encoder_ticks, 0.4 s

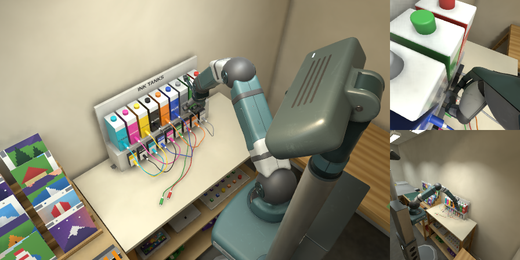R joints 25 49 89 24 86, 642 -234 156, 44 46 -77, -12 -82 -56, 2, tips 19 33 107, 19 55 109, 6 45 63. Torso joints 788. Base. Camera -110 531 1197, 46 -50 -74, -73 -68 1
2333,2605,3066,2321,3025,2,19,33,107,19,55,109,6,45,63,788,0,0,2048

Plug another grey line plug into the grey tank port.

2330,2614,3057,2321,3034,0,21,48,99,23,38,97,6,45,63,788,0,0,2048
